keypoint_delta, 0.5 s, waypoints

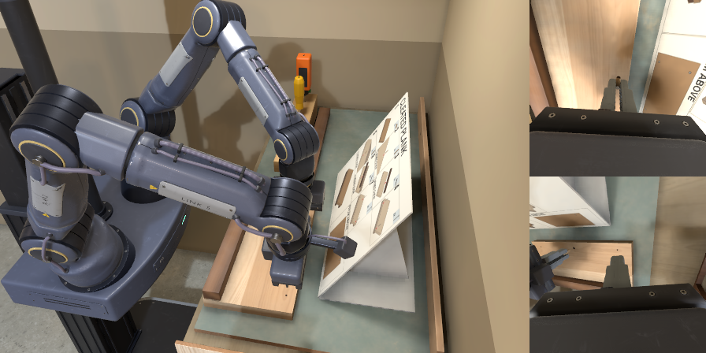R 20 632 531, 8 95 30, -21 31 -93, 0. L 33 715 733, 0 100 0, 97 0 -23, 6. Base. Camera 798, -3 61 79, 100 6 0

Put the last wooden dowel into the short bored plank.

R500500501501499503498502495 L502518497494500500506500496 B500500500
